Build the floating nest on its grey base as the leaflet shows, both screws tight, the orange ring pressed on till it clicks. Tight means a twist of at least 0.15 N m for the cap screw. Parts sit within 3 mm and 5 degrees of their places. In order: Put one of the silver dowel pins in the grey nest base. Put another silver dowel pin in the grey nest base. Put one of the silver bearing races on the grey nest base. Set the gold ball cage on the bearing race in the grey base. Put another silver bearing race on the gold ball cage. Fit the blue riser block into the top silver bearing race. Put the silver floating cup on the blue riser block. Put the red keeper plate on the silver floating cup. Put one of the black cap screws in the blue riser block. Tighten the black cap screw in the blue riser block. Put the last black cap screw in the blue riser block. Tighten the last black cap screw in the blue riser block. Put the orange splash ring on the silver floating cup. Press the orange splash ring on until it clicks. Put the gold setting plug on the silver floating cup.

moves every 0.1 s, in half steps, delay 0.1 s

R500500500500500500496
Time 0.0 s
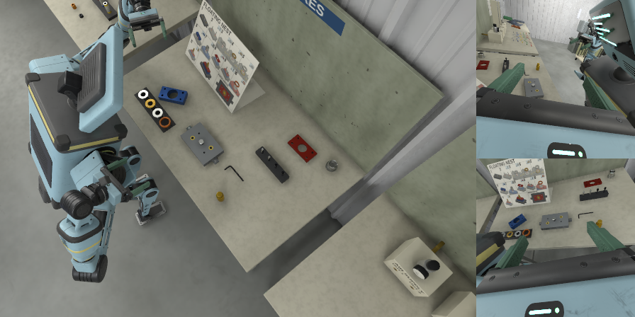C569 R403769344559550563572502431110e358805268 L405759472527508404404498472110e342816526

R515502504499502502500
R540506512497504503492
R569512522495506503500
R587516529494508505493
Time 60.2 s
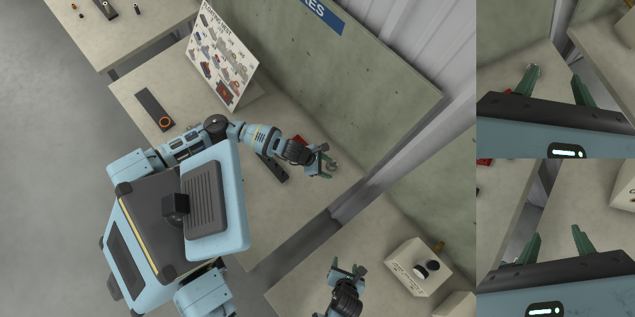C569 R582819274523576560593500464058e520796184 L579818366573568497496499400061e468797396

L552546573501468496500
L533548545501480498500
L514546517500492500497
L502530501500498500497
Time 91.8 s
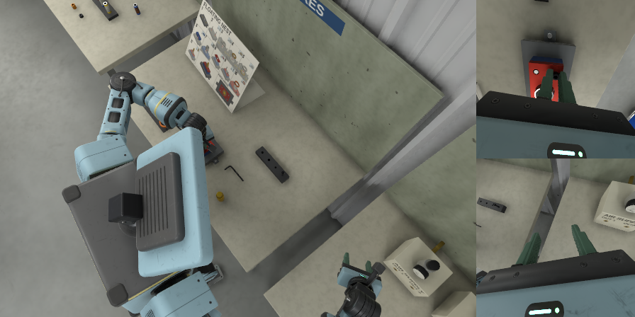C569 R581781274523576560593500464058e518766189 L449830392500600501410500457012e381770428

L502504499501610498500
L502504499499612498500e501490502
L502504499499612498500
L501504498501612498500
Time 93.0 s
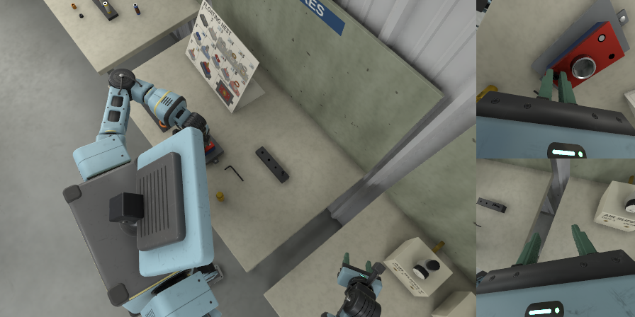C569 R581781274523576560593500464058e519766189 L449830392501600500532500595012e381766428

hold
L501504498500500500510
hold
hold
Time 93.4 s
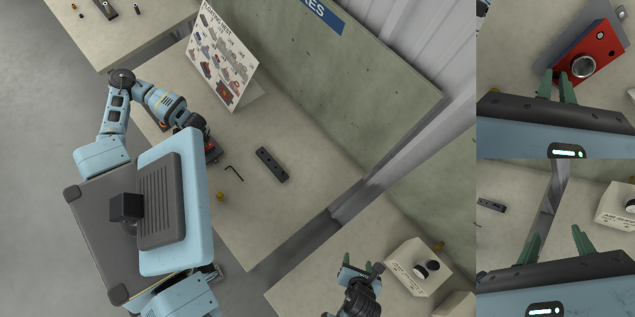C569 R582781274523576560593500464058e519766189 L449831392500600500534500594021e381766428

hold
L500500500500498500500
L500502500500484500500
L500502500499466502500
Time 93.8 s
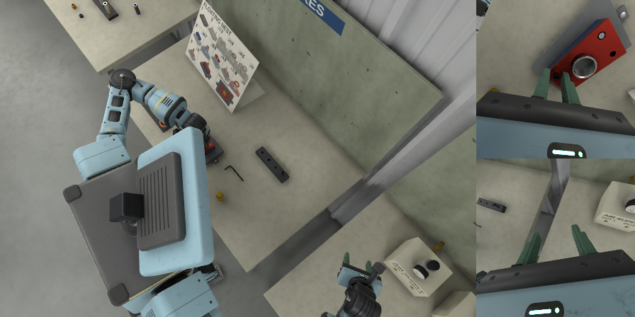C569 R582780274523576560593500464058e519766189 L449831392501600500532500595022e381766428

L500502500499434502500
L500502500500406500500
L500502500500394500500
L498502499499392502500e498502499
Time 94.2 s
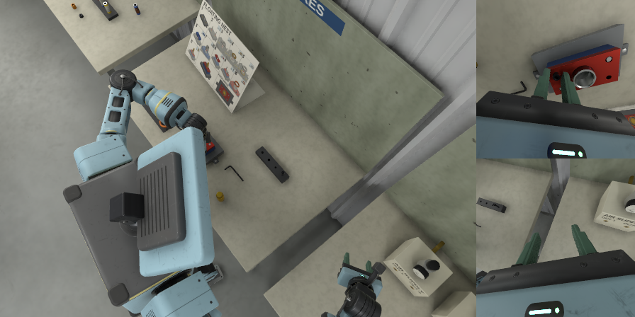C569 R582781274523576560593500464058e519766189 L449831392501600500478500598022e381768428

L498502499498392501500
L500502500498390501500
L500502500499390502500
L498502499499392502500
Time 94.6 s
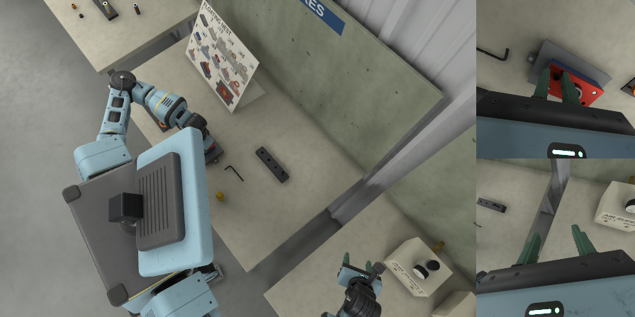C569 R582781274523576560593500464058e518766189 L449831392500600500414500551022e381769428

L498500499500392500500e498502499
L498500499500392500500
L500500500500392500500
L500500500499392502500
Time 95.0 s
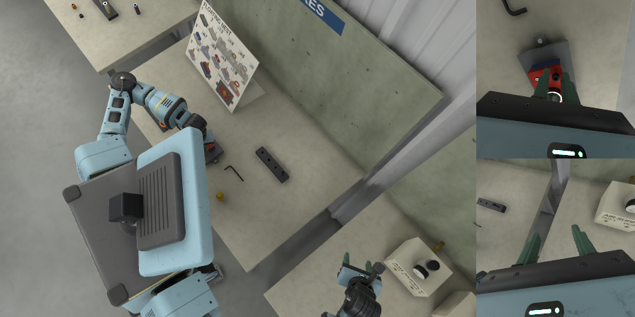C569 R582781274523576560593500464058e519766189 L449831392500600501404500473022e381770428

L502500501499390502500
L502500501500390500500e500502500
L500500500500392500500
L498500499500392500500
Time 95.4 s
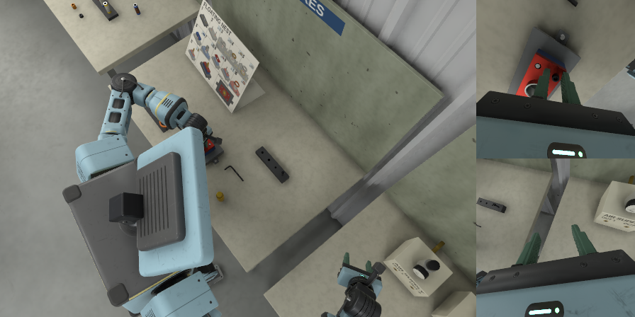C569 R582781274523576560593500464058e519766189 L449831392500600501454500411022e381771427

L500502500499392502500
L500500500499390502500
L500500500499390502500e498502499
L500500500500390500500
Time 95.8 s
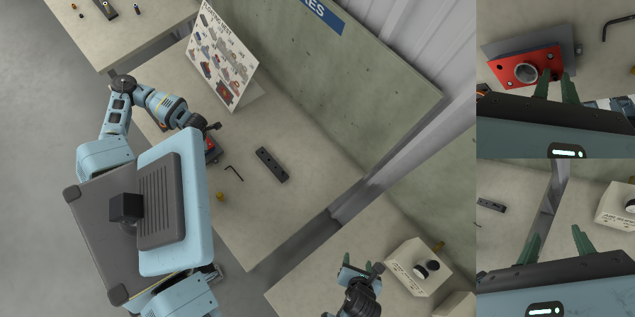C569 R582781274523576560593500464058e518766189 L449831392499600500532500405022e381773427

L500500500500392500500
L500502500499392502500
L500500500499392502500
L500500500499392502500e500504500
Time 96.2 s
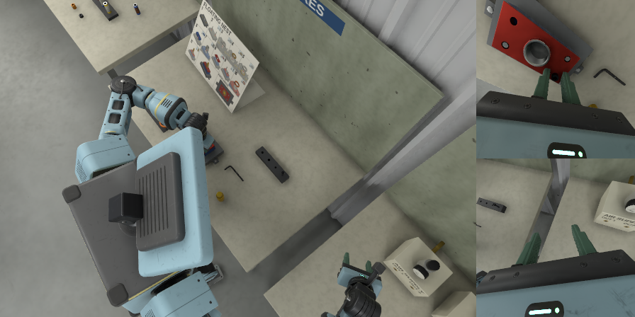C569 R582781274523576560593500464058e518766189 L449831392500600500591500458022e380774427

L500502500499392502500
L500500500499392502500
L500500500500392500500
L500502500500398500500
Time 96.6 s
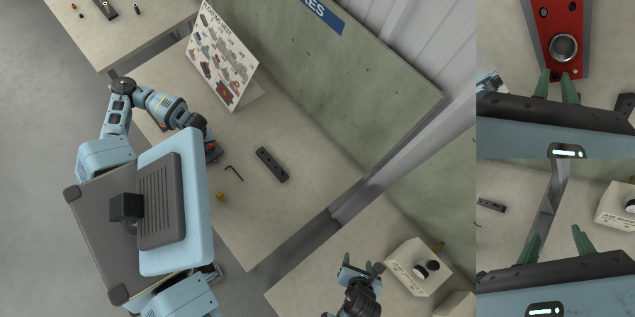C569 R582781274523576560593500464058e519766189 L449831392500600499593500537022e380776426

L500502500499436502500
L500500500499476502500
hold
hold
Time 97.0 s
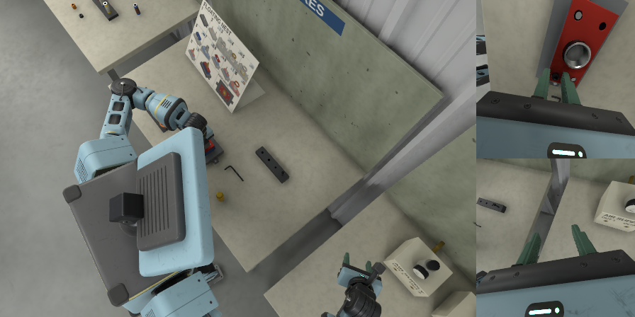C569 R582781274523576560593500464058e519766189 L449831392500600499572500570022e380777426

L500500500500500500478
Le499492502
hold
hold
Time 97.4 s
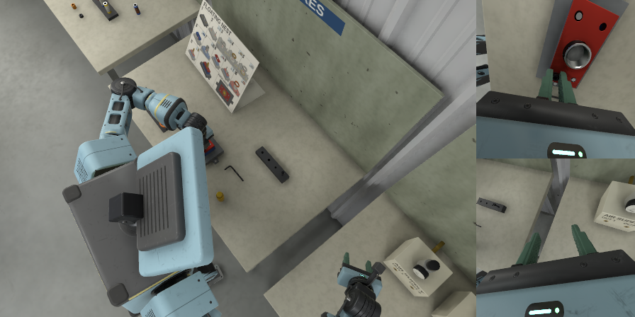C569 R581780274523576560593500464058e519766189 L449831392500600499572500570012e380777426

L500500500500508500500
L500500500501548498500
L500500500501588498500
L500500500501608498500
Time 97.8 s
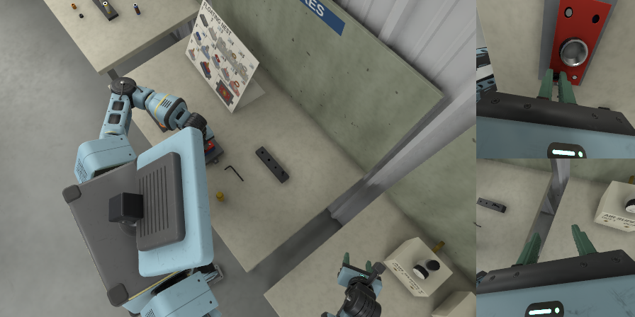C569 R582781274523576560593500464058e518766189 L449831392500600499586500551012e380776426

L502500501501612498500
L502500501501612498500
L502500501501612498500e503488503
L502500501501612498500
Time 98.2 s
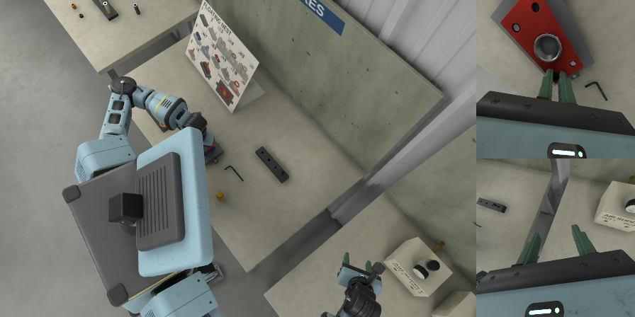C569 R581780274523576560593500464058e518766189 L449831392499600500595501470012e380775426

L502500501501610498500
L502500501499612498500
L502500499499612498500
L502500499499612498500e501490502
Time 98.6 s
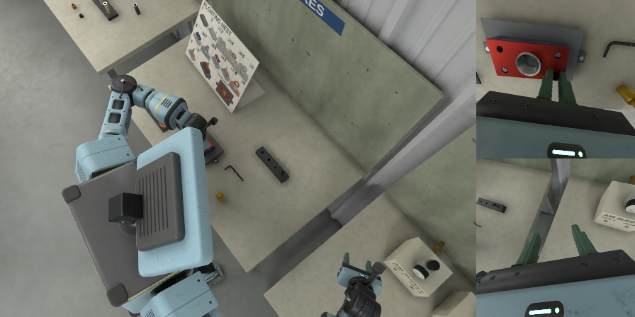C569 R581781274523576560593500464058e518766189 L449831392499600500542501409012e381773427

L502500499499612498500
L502500499499612498500
L502500499498612499500
L502500499498612499500
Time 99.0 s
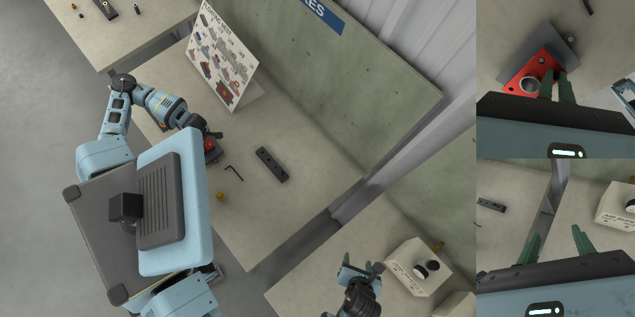C569 R581781274523576560593500464058e519766189 L449831392500600501461501408012e381772427

L502500499498614499500e501488502
L503500497498614499500
L503500497499612498500
L503500497499612498500
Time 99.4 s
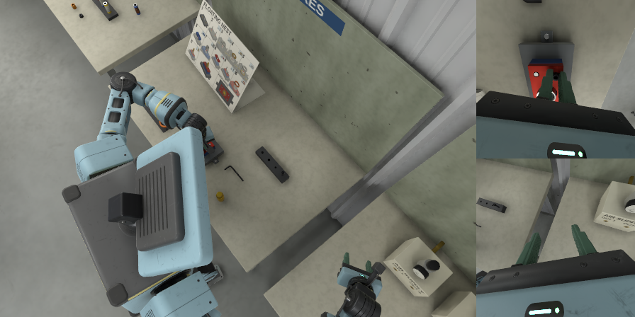C569 R581780274523576560593499464058e518765189 L449831392500600501406500467012e381770428

L503500497498614499500
L501500496499614498500
L501500496499612498500e499488502
L501500496498612499500
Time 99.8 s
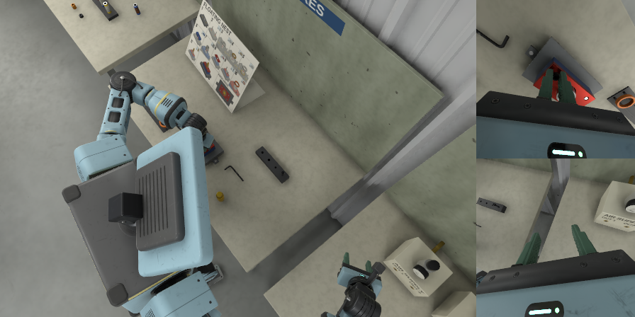C569 R581781274523577560593500464058e518766189 L449831392500600501413500549012e381769428

L501500496499612498500
L501500496499612498500
L501500498498612499500
L501500498498612499500
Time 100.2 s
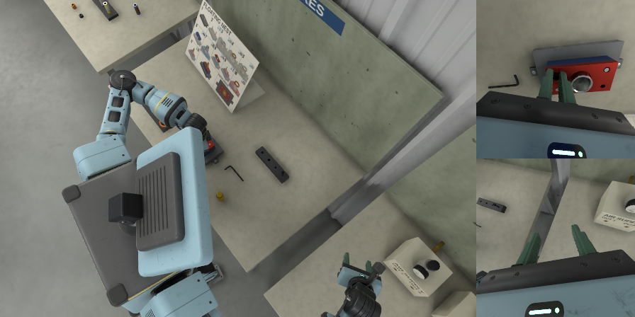C569 R582781274523577560593500464058e518765189 L449831392500600501477499597012e381768428

L501500498499606498500e501490502
L501500498499566498500
L501500498498524499500
L501500498498504499500
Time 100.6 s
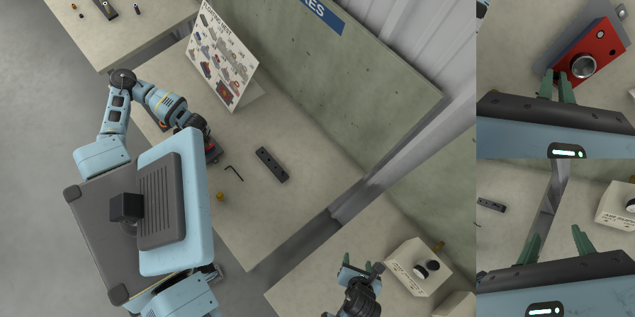C569 R582781274523577560593500464058e519766189 L449831392500600500536500593012e382766428

hold
L501500498498500499510
hold
hold
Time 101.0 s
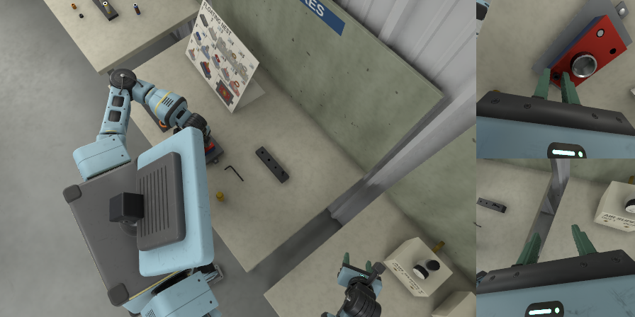C569 R582781274523576560593500464058e519766189 L449831392500600500537500593022e382766428

hold
L500502500500492500500
L500502500500454500500
L500502500499412502500
L498502501499392502500
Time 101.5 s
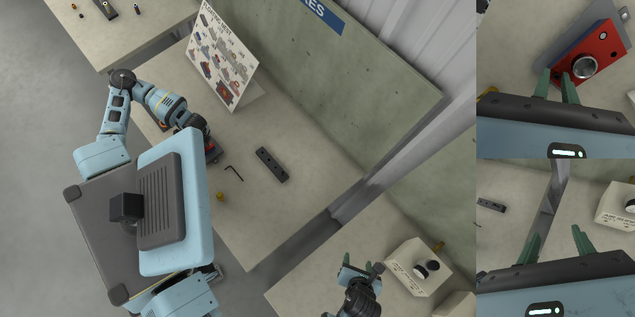C569 R582781274523576560593500464058e519766189 L449831392501600500524500597022e382767428

L498502501499388502500
L498502499499388502500e498502499
L500500500499388502500
L500500500500388500500
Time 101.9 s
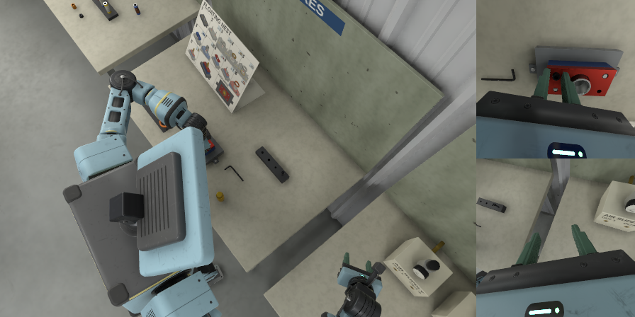C569 R582781274523576560593500464058e519766189 L449831392500600500445500584022e381768428

L500500500500388500500
L500500500499388502500
L500500500499388502500e500502500
L500500500500388500500
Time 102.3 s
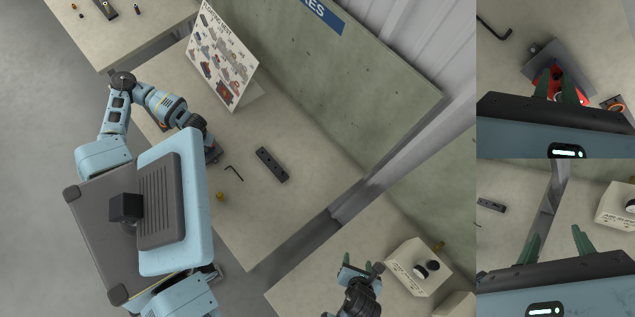C569 R582781274523576560593500464058e519766189 L449831392500600500401500515022e381770428

L500500500500388500500
L500502500499388502500
L500500500499388502500
L500500500500388500500e498502499
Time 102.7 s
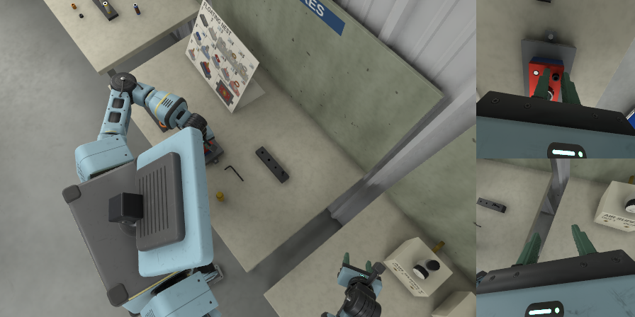C569 R582781274523576560593500464058e518766189 L449831392500600500423500437022e381771427

L498500499500390500500
L500500500499390502500
L500502500499388502500
L500500500499386502500
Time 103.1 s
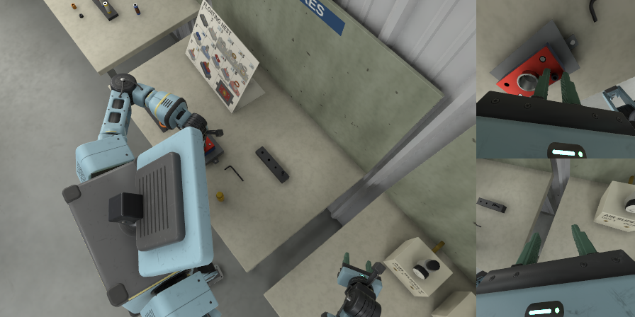C569 R582781274523576560593500464058e518766189 L449831392500600500494500400022e381772427

L498500499499388502500e498502499
L500502500500388500500
L500500500500388500500
L500500500499388502500
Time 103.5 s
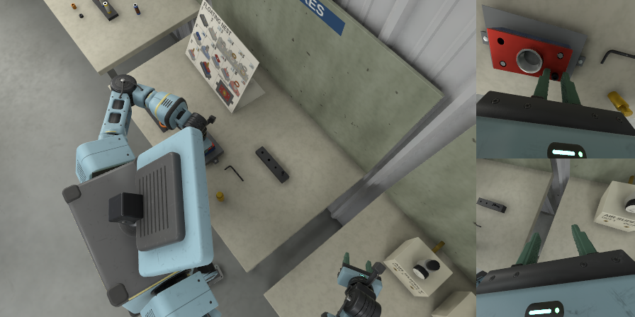C569 R582781274523576560593500464058e518765189 L449831392500600500571500429022e380773427

L500500500499388502500
L500500500499388502500e500504500
L500500500499390502500
L502500501499388502500
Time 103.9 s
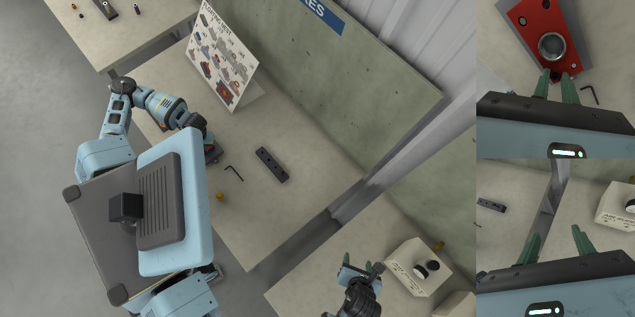C569 R582781274523576560593500464058e519766189 L449831392500600499600500505022e380775426

L500500500500396500500
L500502500500434500500
hold
hold
